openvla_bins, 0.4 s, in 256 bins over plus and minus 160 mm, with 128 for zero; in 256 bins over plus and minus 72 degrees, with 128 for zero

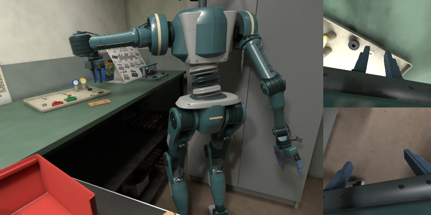R 697 322 1027, 31 95 10, 22 3 -98, 110. L -377 -158 1112, 5 94 34, 92 9 -39, 31. Base. Camera 1181, -5 -94 -34

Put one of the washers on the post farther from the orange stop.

128 128 128 128 128 128 255 114 152 119 128 128 128 73 128 128 128
